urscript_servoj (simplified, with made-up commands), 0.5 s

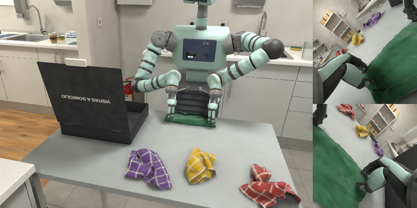R joints 29 26 -39 124 40 -116 92, 440 -100 24, 9 0 -100, 100 0 9, 26, tips 13 20 104, 18 58 106, 3 59 105. L joints 98 43 -114 124 55 -85 149, 440 93 24, 8 0 -100, -100 0 -8, 25, tips 13 -20 104, 18 -58 105, 3 -59 105. Torso joints 252. Base. Camera 1502 36 598, -88 -18 -43, -20 98 1
right: servoj([0.5062, 0.4536, -0.6884, 2.1579, 0.7058, -2.0256, 1.5972])
right: rq_move(174)
right: set_thumb([0.013, 0.020, 0.104])
right: set_index([0.018, 0.058, 0.106])
right: set_middle([0.003, 0.059, 0.105])
left: servoj([1.7017, 0.7536, -1.9878, 2.1598, 0.9580, -1.4891, 2.6092])
left: rq_move(175)
left: set_thumb([0.013, -0.020, 0.104])
left: set_index([0.018, -0.058, 0.105])
left: set_middle([0.003, -0.059, 0.105])
set_torso([0.252])
set_base([0.000, 0.000, 0.0000])

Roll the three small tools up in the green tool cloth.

right: servoj([0.5108, 0.4740, -0.7129, 2.1482, 0.6921, -1.9949, 1.6105])
right: rq_move(173)
left: servoj([1.6841, 0.7446, -1.9901, 2.1479, 0.9415, -1.4920, 2.6144])
set_torso([0.251])
set_base([0.000, 0.000, 0.0004])
